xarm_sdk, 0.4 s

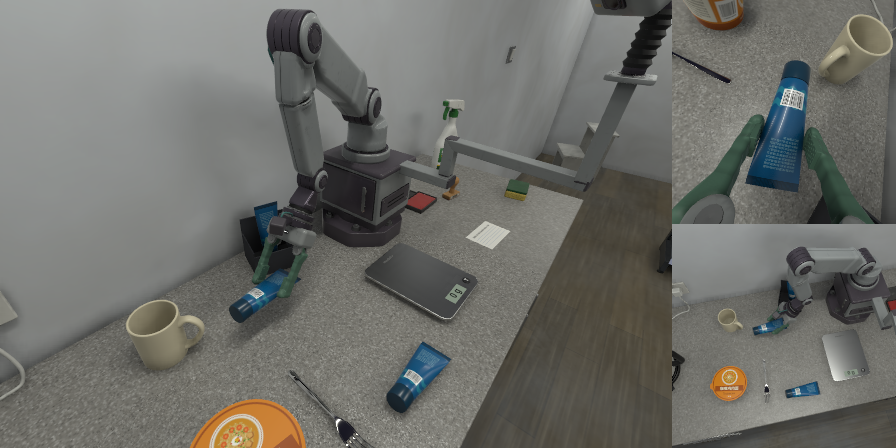R 391 77 86, 60 7 -80, 12 -99 0, 49. Camera 682 477 539, -64 -54 -54, -65 76 2
arm.set_servo_cartesian([390.8, 77.0, 86.0, 179.7, -37.2, 7.0])
arm.set_gripper_position(415)

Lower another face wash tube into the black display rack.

arm.set_servo_cartesian([396.0, 65.2, 128.1, 177.9, -31.8, 23.7])
arm.set_gripper_position(331)
